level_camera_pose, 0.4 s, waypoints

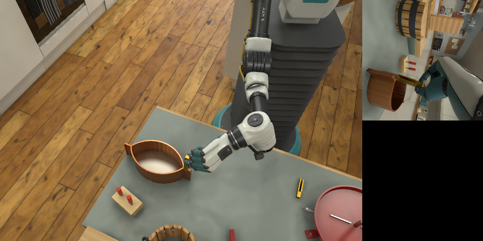R 29 790 424, -80 53 30, -39 -7 -92, 1, tips 18 35 125, 16 58 126, 7 45 65, -10 43 57, -21 41 52. Base. Camera 940, 0 81 58, 100 0 0
R507698356420553530461493408001t500500500i500500500m500500500r500500500l500500500 B500500500

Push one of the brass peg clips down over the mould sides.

R507699356420553529467502406001t500507498i502491497
